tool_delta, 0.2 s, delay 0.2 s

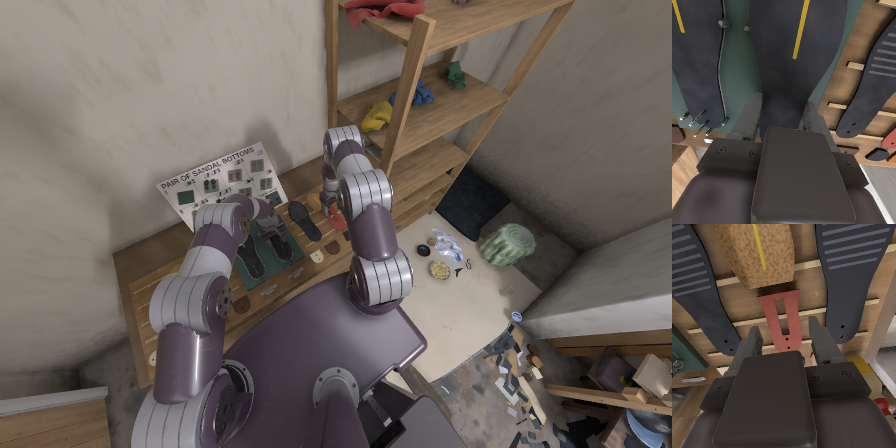R -11 827 568, 0 100 0, 82 0 58, 67. L -238 835 417, 0 100 1, 83 0 56, 59. Base. Camera 905, 1 86 51, 100 -1 0

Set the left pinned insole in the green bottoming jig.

R499499508500500501500 L500499504500500500490 B500500500
